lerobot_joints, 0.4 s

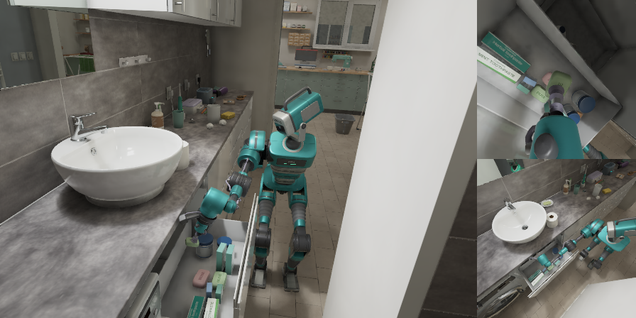R joints 112 9 -14 33 -6 -103 28, 667 -359 230, 4 -37 -93, -56 -78 29, 0. Torso joints 204. Camera 1525 -147 908, -92 -7 -38, -10 99 5
{"j1.pos": 112.5, "j2.pos": 8.7, "j3.pos": -14.4, "j4.pos": 33.4, "j5.pos": -5.6, "j6.pos": -102.7, "j7.pos": 28.2, "grip.pos": 0, "t1.pos": 204.4}

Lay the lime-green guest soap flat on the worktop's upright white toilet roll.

{"j1.pos": 115.4, "j2.pos": 6.6, "j3.pos": -14.4, "j4.pos": 42.4, "j5.pos": -11.1, "j6.pos": -108.6, "j7.pos": 35.3, "grip.pos": 0, "t1.pos": 204.4}
